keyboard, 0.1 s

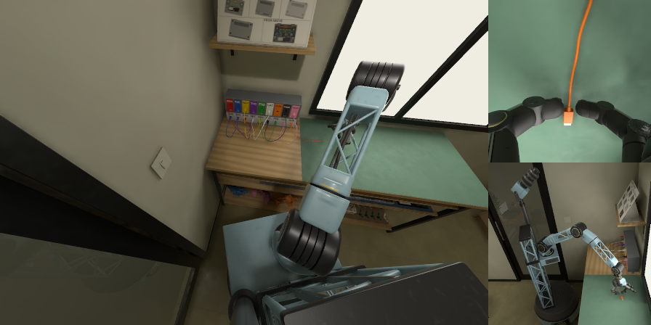R 657 821 771, 13 99 6, -10 -4 99, 14, tips 0 -20 158, 30 124 157, 0 18 160, -30 125 157. Base. Camera 1625, 0 82 58, 100 0 0

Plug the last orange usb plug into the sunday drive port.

> d1 f2 x1
